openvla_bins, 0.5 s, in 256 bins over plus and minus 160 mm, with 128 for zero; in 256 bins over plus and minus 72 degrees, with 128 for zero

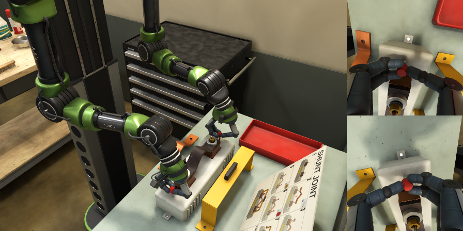R -2 241 866, -3 75 66, -76 -44 48, 5, tips 0 -10 127, 12 12 131, -12 11 131. L 180 83 1061, -4 76 65, 86 35 -37, 4, tips 0 10 126, 12 -10 130, -12 -11 130. Base. Camera 1683, -2 -78 -62

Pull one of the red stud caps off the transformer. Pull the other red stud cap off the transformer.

128 135 133 128 128 128 0 128 128 128 128 128 128 128 128 128 128 135 134 128 128 128 0 128 128 128 128 128 128 128 128 128 128 128 128
